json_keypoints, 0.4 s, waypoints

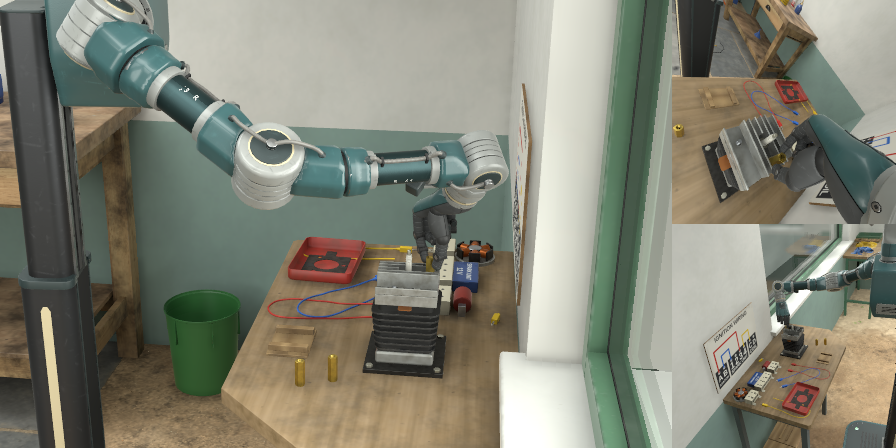R 574 -139 182, 1 1 -100, -48 88 1, 9, tips 15 30 124, 16 64 126, 6 43 74, -9 40 66, -21 40 59. Base. Camera 475 -1678 829, -3 93 -36, 100 4 0
{"arm": {"points": [573.7, -139.7, 302.2, 581.3, -151.1, 182.2, 567.5, -126.0, 182.3], "thumb": [14.7, 30.1, 124.0], "index": [15.6, 64.0, 125.6], "middle": [6.3, 43.4, 73.9], "ring": [-9.4, 40.4, 65.6], "little": [-20.9, 39.5, 59.2]}, "base": [0.0, 0.0, 0.000]}

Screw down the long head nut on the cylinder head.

{"arm": {"points": [575.4, -138.7, 302.2, 579.9, -148.0, 182.2, 571.8, -128.3, 182.3], "thumb": [14.7, 34.0, 124.0], "index": [15.6, 57.3, 125.6], "middle": [6.3, 43.1, 73.8], "ring": [-9.5, 39.5, 64.9], "little": [-20.7, 39.5, 59.3]}, "base": [0.1, -0.1, -0.001]}
